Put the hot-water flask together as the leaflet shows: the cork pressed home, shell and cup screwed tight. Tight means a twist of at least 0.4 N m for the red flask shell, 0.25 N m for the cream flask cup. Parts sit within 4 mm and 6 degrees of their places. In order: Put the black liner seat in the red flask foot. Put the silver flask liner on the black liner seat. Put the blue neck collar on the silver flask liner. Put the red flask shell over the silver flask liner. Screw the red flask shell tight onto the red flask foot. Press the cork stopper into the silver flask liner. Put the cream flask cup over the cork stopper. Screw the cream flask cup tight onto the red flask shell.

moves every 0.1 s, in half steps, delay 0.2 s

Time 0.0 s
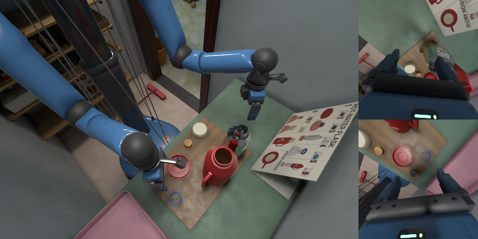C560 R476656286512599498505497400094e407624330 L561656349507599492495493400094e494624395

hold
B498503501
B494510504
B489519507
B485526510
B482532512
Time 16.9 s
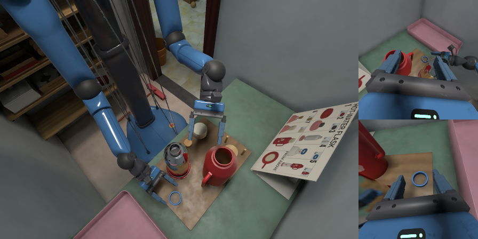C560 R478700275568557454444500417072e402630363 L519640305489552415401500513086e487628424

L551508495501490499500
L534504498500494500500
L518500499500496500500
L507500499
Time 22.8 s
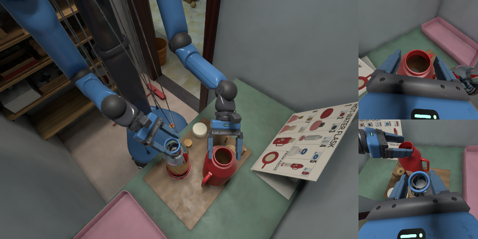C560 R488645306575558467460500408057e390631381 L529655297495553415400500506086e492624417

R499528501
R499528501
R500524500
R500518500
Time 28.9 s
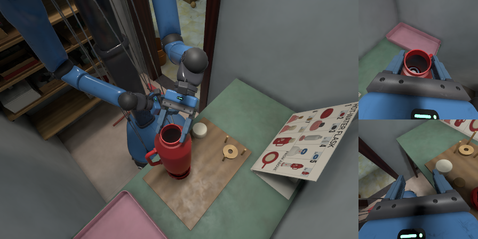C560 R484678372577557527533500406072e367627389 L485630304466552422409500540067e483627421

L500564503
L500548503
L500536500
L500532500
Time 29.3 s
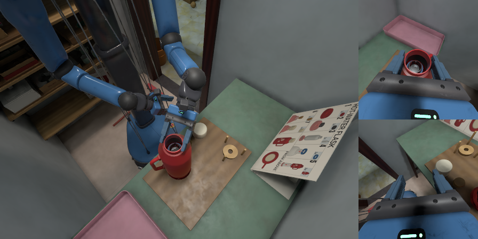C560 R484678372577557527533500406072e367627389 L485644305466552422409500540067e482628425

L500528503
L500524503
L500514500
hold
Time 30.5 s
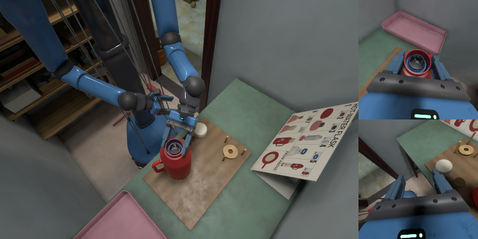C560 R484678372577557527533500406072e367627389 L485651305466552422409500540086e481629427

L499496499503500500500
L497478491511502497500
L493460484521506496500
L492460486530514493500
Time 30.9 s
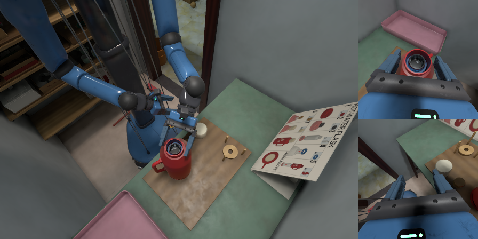C560 R484678372577557527533500406072e368627389 L484648304466555424409500541086e482628424

L493468490534520489500
L497482494537518486500
L500496503540512483500
L503508509540502481500
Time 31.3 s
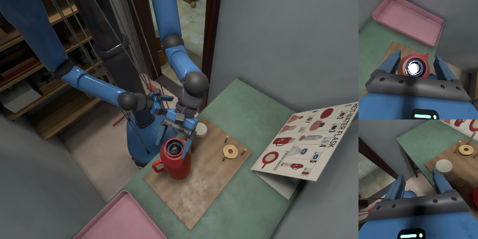C560 R484678372577557527533500406072e367627389 L483642302463575445414495551086e485622408

L506518511540492481500
L508526514538480479500
L507532516540472478500
L506532514541464479500
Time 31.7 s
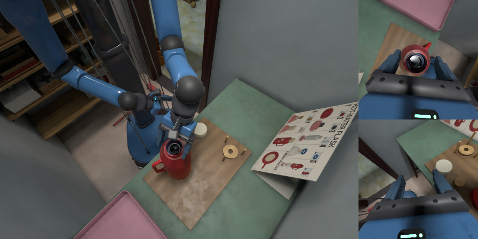C560 R484678372577557527533500406072e367627389 L484646304478592469410493544086e484616397

L507530513538460482500
L504522510531470483500
L501514507524482488500
L500504503513490493500
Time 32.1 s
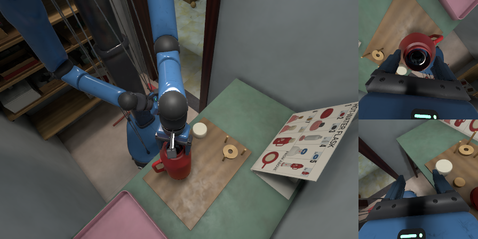C560 R484678372577557527533500406072e367627389 L486652307497600493402498518086e480609389

hold
hold
L501500501
hold
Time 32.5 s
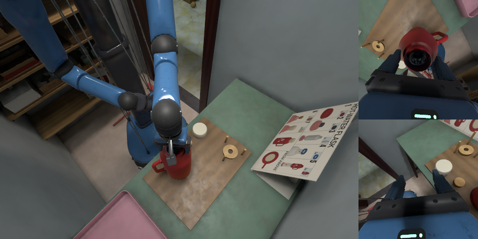C560 R484678372577557527533500406072e367627389 L486653307500600499401500513086e479607386

L500500500
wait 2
L500500500500500500460
L500500500500500500460
L500498500500500500460
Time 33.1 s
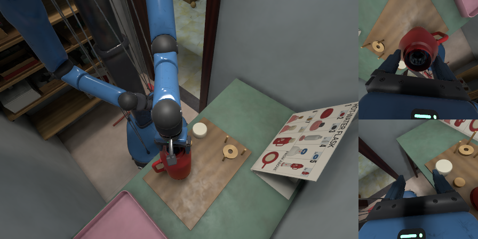C560 R484678372577557527533500406072e367627389 L486653307500600499401500513086e480607386

L500498500500500500460
L500500500500500500460
L500500500500500500490
L500500500500514500490
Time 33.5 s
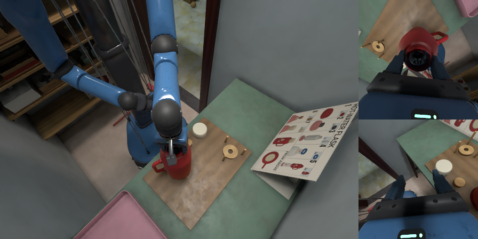C560 R484678372577557527533500406072e367627389 L486653307500600499401500513066e479607386

L500502500500538500490
L500504500500564500500
L500506500500588500500
L500506500500604500500
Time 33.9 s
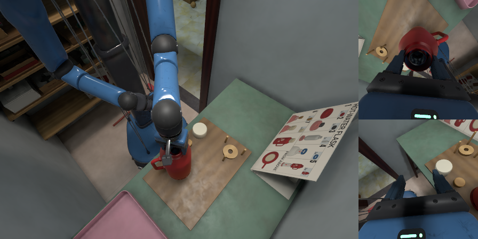C560 R484678372577557527533500406072e367627389 L486653307500600499412500548066e480607386

L500506500500608500500
L501506499501608499500
L501506499499608499500
L501506501499608499500
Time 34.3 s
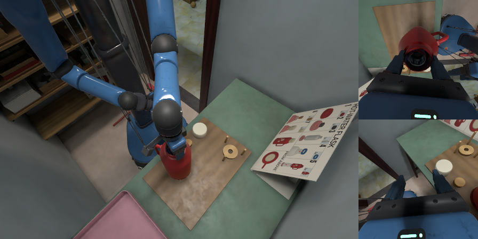C560 R484678372577557527533500406072e367627389 L485653307499600500466500594066e480607386

L501506499499608499500
L501506499499608499500
L501506499499608499500
L501506499497608497500
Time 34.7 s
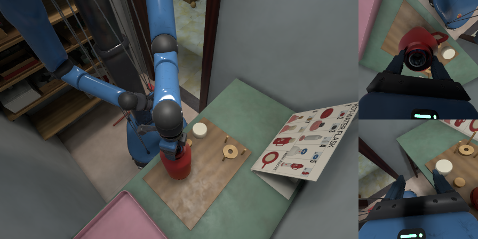C560 R484678372577557527533500406072e367627389 L485653307499600500556500583066e480607386

L501506499497608497500
L501506499499608499500
L501506499499608499500
L501506499497608500500
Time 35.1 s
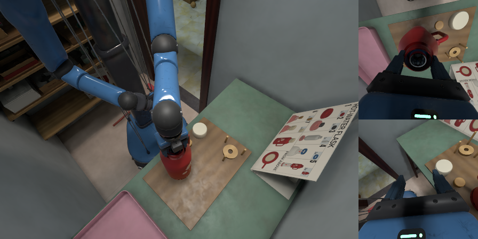C560 R484678372577557527533500406072e367627389 L486653307500600500597500525066e480607386

L500506497497608500500
L500506497499608499500
L499506499499608499500
L501506499497608500500
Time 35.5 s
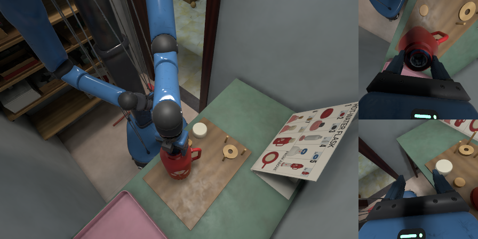C560 R484678372577557527533500406072e367627389 L486654307500600500577500436066e480607386

L501506499497608500500
L499506499499608499500
L499506499499608499500
L500506500497608500500
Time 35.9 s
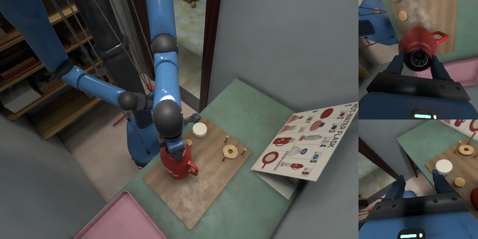C560 R484678372577557527533500406072e367627389 L486654307500600500515500401066e480607386

L500508500497608500500
L499506499497608500500
L499504499497608500500
L500504500497596500500
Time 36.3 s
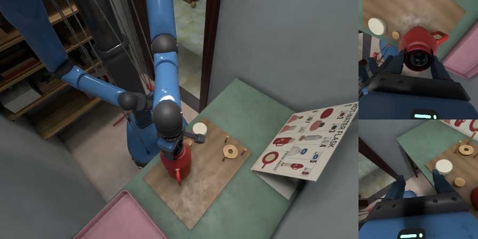C560 R484678372577557527533500406072e367627389 L486654307500600500430500429066e480607386

L500502500497576500500
L500500500497550500500
L500500500499522501500
hold
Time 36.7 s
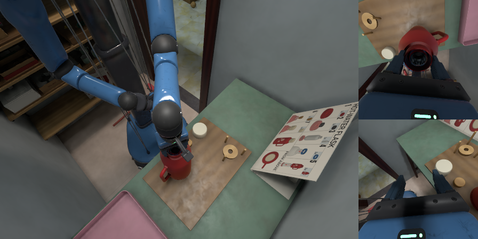C560 R484678372577557527533500406072e367627389 L486654307500600500404500471066e480607386

hold
hold
hold
L500500500499500501520
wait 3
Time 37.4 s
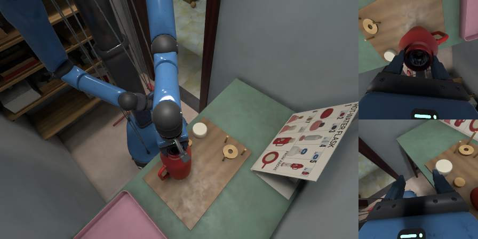C560 R484678372577557527533500406072e367627389 L486654307500600500404500472068e480607386

hold
hold
L500500500500488500500
L499500499500464500500
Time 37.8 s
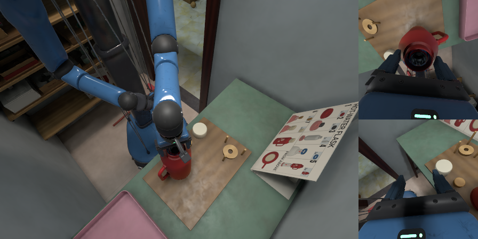C560 R484678372577557527533500406072e367627389 L486654307500600499404499472086e480607386

L499500499500438500500
L500500500500414500500
L500500500500400500500
L500498500500396500500
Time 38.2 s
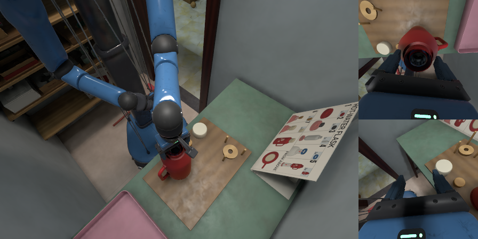C560 R484678372577557527533500406072e367627389 L486654307500600499434499425086e480607386

L499498501500394500500
L500500500500394500500
L500500500500396500500
L500498500499396501500
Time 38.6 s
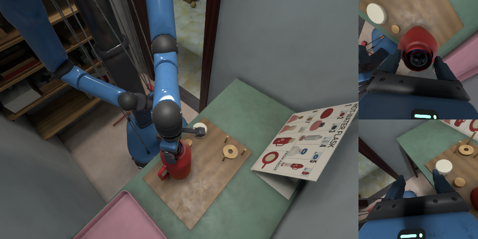C560 R484678372577557527533500406072e367627389 L486654307500600499499499400086e479607386

L501500501500396503500
L501500501501396501500
L500500500500396500500
L499500501500396500500
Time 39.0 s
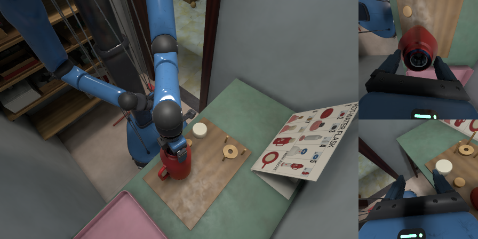C560 R484678372577557527533500406072e367627389 L486654307500600499571500430086e480607386

L499500501501394501500
L500498500501396501500
L500498500500396500500
L500500500500396500500
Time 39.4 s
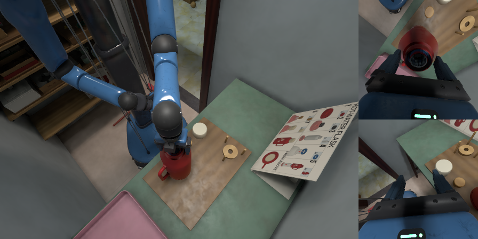C560 R484678372577557527533500406072e367627389 L486654307500600500600500503086e480607386

L500500500499396501500
L500500500499394501500
L500500500500406500500
L500500500500426500500
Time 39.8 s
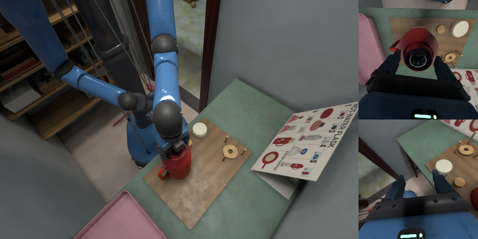C560 R484678372577557527533500406072e367627389 L486654307500600499559501581086e480607386

L500498500500452500500
hold
L500500500500496500500
hold
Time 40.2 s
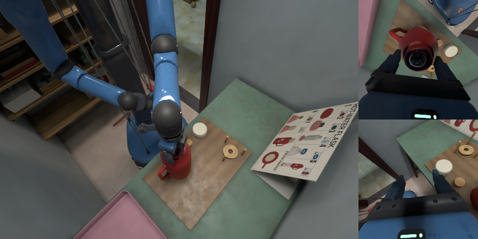C560 R484678372577557527533500406072e367627389 L486654307500600499534500594086e479607386

hold
L499498501500502500460
L499498501500500500460
L500500500500500500460
L500500500500500500460
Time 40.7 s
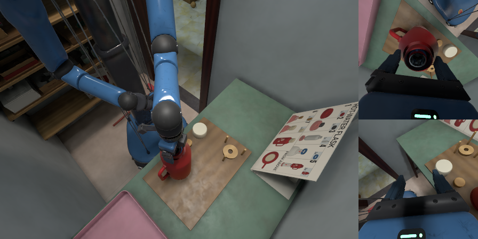C560 R484678372577557527533500406072e367627389 L486654307500600499533500594075e479607386

L500500500500500500460
L500500500500500500490
L500500500500512500490
L500502500500534500490
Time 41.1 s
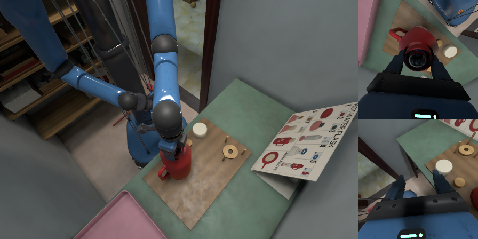C560 R484678372577557527533500406072e367627389 L486654307500600499534501594067e479607386

L500504500500560500500
L500504500500584500500
L500506500500596500500
L501508499500600500500
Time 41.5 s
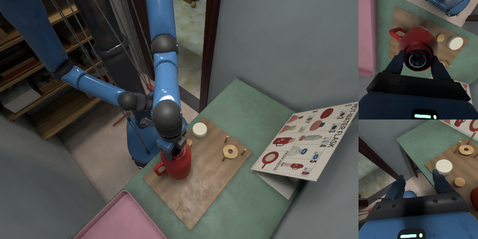C560 R484678372577557527533500406072e367627389 L486654307500600499576501564067e480607386

L500510500500600500500
L500510500499600499500
L500512500499600499500
L501514499499600499500
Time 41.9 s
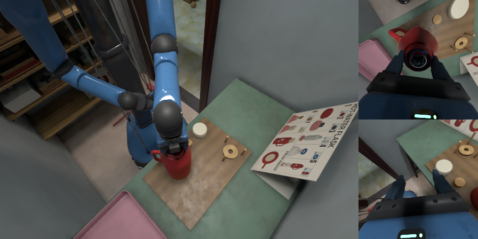C560 R484678372577557527533500406072e367627389 L486654307500600499600500503067e480607386

L501514499500600497500
L500516500500600497500
R500500497 L501516499500600497500
L501516499500600497500
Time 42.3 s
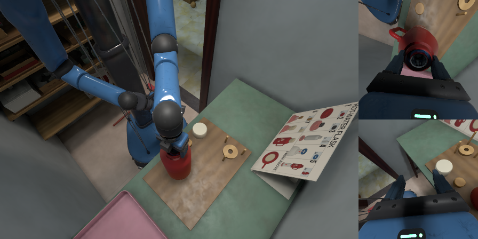C560 R484678373577557527533500406072e367627389 L485654307499600499574500432067e480607386

L501516499499600499500
L501516499499600499500
L500516500497600497500
L500516500497602497500
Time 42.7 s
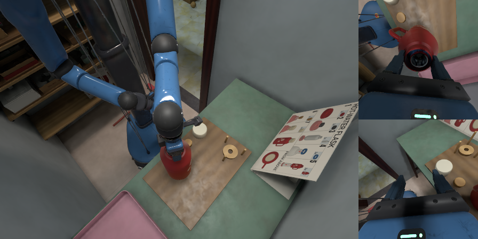C560 R483678373577557527533500406072e367627389 L486655307499600500506500400067e480607386

L501516499499602499500
L501516499497600500500
L500516500497592500500
L500516500500580500500
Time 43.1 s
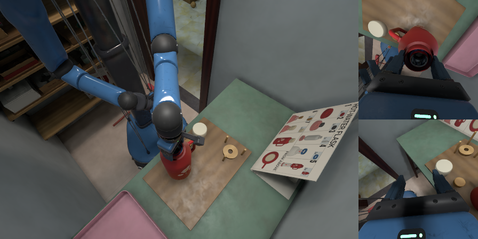C560 R483678373577557527533500406072e367627389 L486655307500600500436500423067e480607386

L500514500500564500500
L500512500500548500500
L499510501500534500500
L499510501500526500500
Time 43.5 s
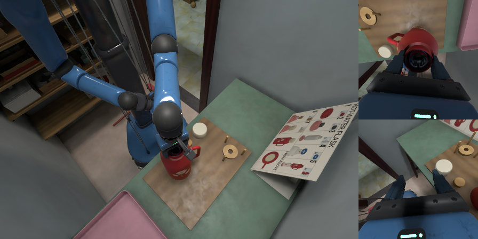C560 R483678372577557527533500406072e367627389 L486655307500600499408500460067e480607386

L500510500500518500500
hold
hold
hold
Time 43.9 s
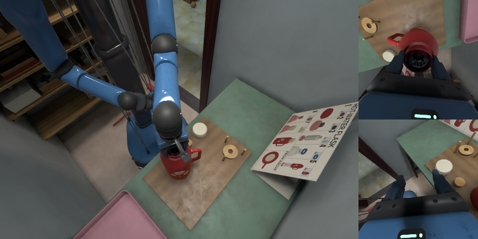C560 R483677372577557527533500406072e367627389 L486656307500600499405500469067e480607386

hold
hold
R501500499500498500488 L500502500500506500527
L500496500
L500494500
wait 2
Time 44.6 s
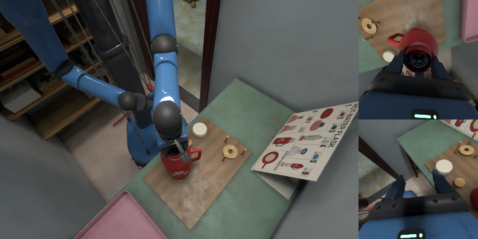C560 R484678372577557528534500406062e368627389 L486655307500600499404500471067e479608387

L499492501499498501500
L501474501490484501500
L506456500480468500500
L513460507469452502500
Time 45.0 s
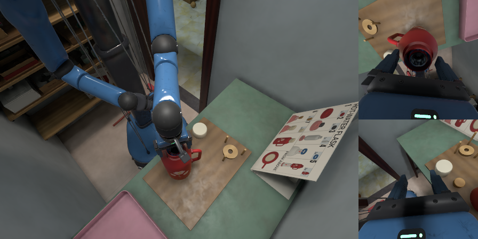C560 R484677372577557528534500406060e368627389 L486653307500600498405499469094e480609388

L520474517457438508500
L527490527455432514500
L532504536455430519500
L536520540456430526500
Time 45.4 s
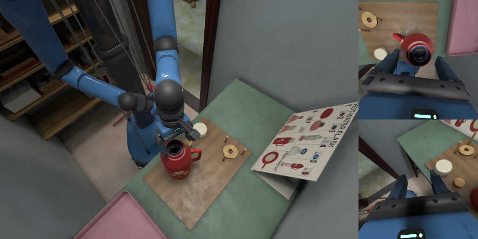C560 R484678372577557528534500406060e368627389 L489646309502596471425482436094e480620403

L539530546457430533500
L540540550461430541500
R501502496500502500500 L542546554467432546500
R507512476501510501500 L542552557471434551500
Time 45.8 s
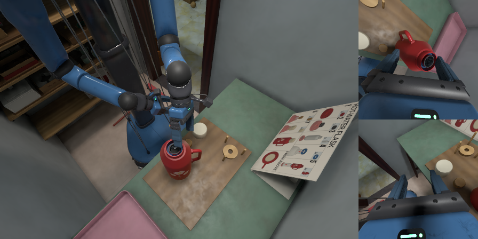C560 R484678372577557528534500406060e368627389 L497651319505582443474446420094e479629429

R516522453500518503500 L542558557474436553500
R520528441500526503500 L542564557478438558500
R520530435500532503500 L542568557480438559500
R518530435499534504500 L542574557481440561500
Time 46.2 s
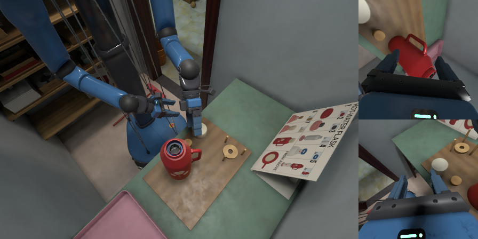C560 R486681365579558521525500403060e371628389 L507663331506571430538433436094e475631448

R518528438499534504500 L539576557484442563500
R518528438499534504500 L538576556484444563500
R518528438499532504500 L536576554484448561500
R516526442500528503500 L532568547485458554500
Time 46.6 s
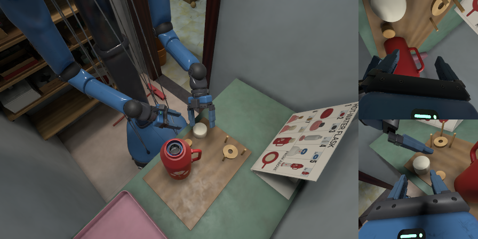C560 R490688351580560500500501400060e376629386 L516679344507564424588459474094e469631456

R515524449500524503500 L525556537488466542500
R510518462499518501500 L518538524491478528500
R506512475500510500500 L510524516494488517500
R502506487500504500500 L504512507499494507500
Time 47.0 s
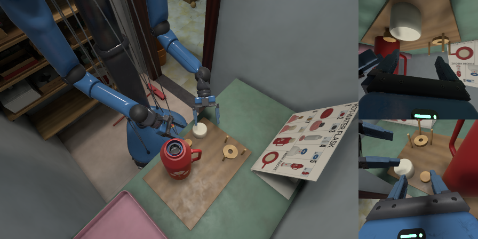C560 R494693338577561483479500402060e382631383 L523694354507558419600497507094e467631456

hold
L500498500500500500500
L500498500
hold
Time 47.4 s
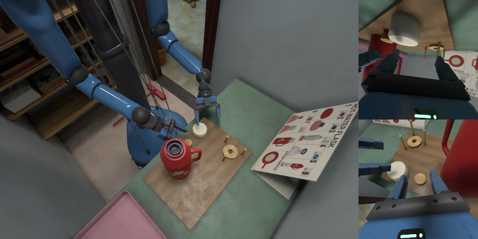C560 R494694336577561482477500403060e383631383 L524695355508558419600500510094e467631455

hold
R506514506499502496500
R510528507497502491500
R514532500500500497500
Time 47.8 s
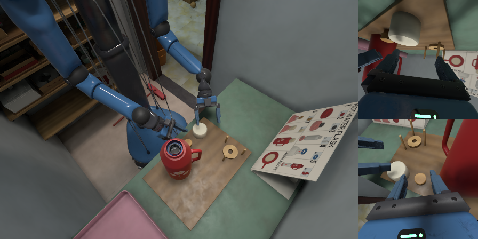C560 R495696337577560481476500403060e383631382 L524695355508558419600500510094e467631455

R517532489500500506500
R519530487501502507500
R517530492
R513524496
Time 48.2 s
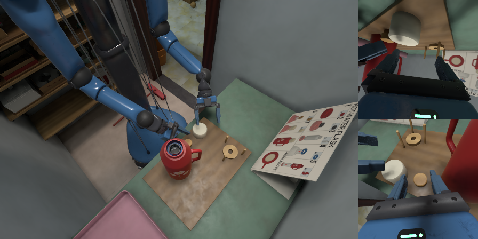C560 R498703336577561481476500403060e389631379 L524695355508558419600500510094e467631455

R507514499
R503506500
hold
hold
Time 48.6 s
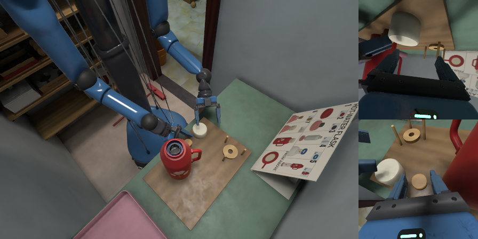C560 R500707335576562481476500403060e393631377 L524695355508558419600500510094e467631455

hold
hold
R500500500499500501460
R500500500499500501460
R500500500500500500460
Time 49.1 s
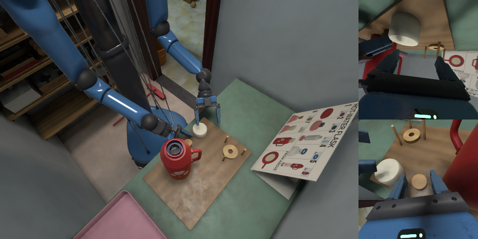C560 R500707335576562481476500403060e393631377 L524695355508558419600500510094e467631455

hold
R500500500500500500460
R499500501500500500460
R499500501500500500490
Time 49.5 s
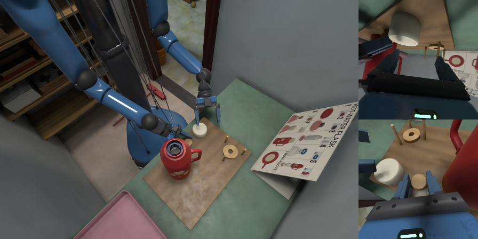C560 R500707335576562481476500403041e393631377 L524695355508558419600500510094e467631455

R500500500500500500490
R500500500500500500490 L500494503500490517500
L500482508497472545500
R499486501 L498476513498458564500
R494460506 L496478510499456571500
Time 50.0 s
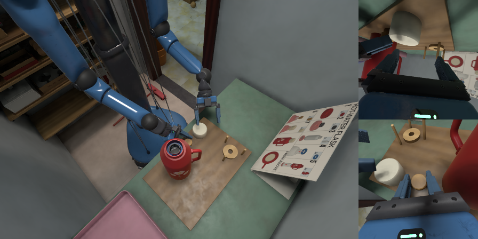C560 R500707335576562481476500403040e393631377 L524694355507558419598511516094e467631456

R483436514500498500500 L493478504499456571500
R464424524500496500500 L487480501501454572500
R450418524 L483484500502454571500
R443414516501498499500 L482488498502454571500
